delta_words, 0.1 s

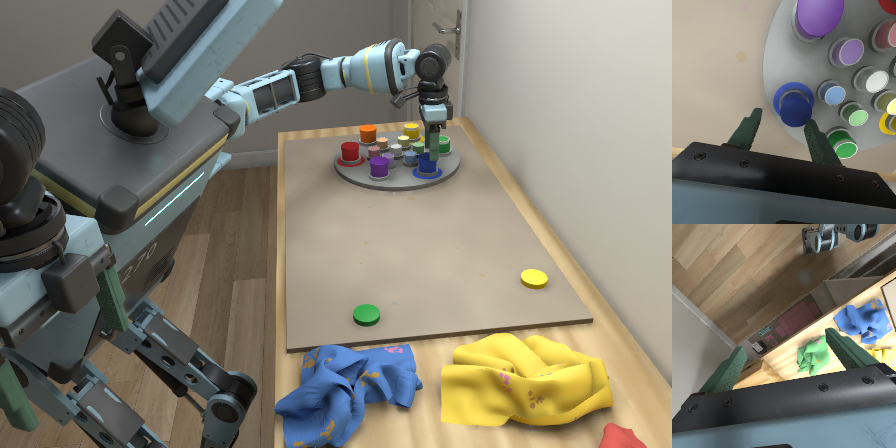R -254 359 366, 0 100 0, 32 0 95, 110. L 194 589 1260, 1 100 0, -1 0 100, 60. Base. Camera 1484, -3 53 85, 100 6 0

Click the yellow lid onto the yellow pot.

R down 1 near 1 L right 15 up 11 near 49 cw 1 tipright 1 B500500500
